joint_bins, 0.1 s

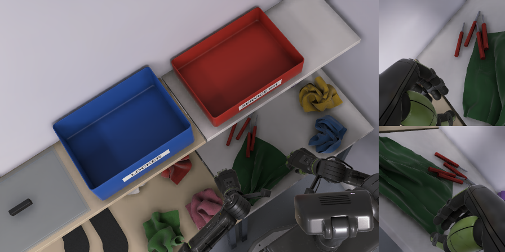R joints -17 35 -21 144 7 -73 26, 308 -161 53, 10 2 -99, 95 28 10, 10, tips 15 34 125, 21 59 125, 4 59 125, -13 60 121, -28 61 109. L joints 38 37 -64 135 16 -88 58, 378 66 104, 9 -3 -100, -95 31 -10, 25, tips 15 -27 125, 21 -68 125, 4 -67 125, -13 -68 122, -27 -69 109. Torso joints 428. Base. Camera -57 321 1932, 36 -13 -92, -55 -83 -10

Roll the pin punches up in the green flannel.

131 129 122 127 130 135 122 5 128 129 128 128 126 128 128 127 128 128 126 128 128 126 128 128 132 128 126 131 140 121 47 128 127 128 128 130 128 128 129 128 128 130 128 128 130 128 128 128 128 128
